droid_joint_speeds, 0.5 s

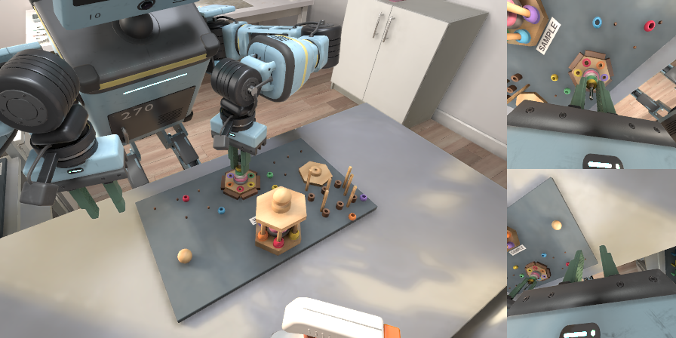R joints 150 47 -93 106 -69 100 -99, 485 -226 167, 0 0 -100, -34 -94 0, 30. L joints 135 23 -87 105 101 -94 13, 466 53 80, 0 0 -100, -94 -34 0, 19. Torso joints 271. Base. Camera 850 -210 531, -56 44 -71, 62 79 1

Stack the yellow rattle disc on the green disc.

[0.00, 0.00, 0.00, 0.00, 0.00, 0.00, 0.00, 0.73, 0.00, 0.00, 0.00, 0.00, 0.00, 0.00, 0.00, 0.69, 0.000, 0.000, 0.000, 0.000]
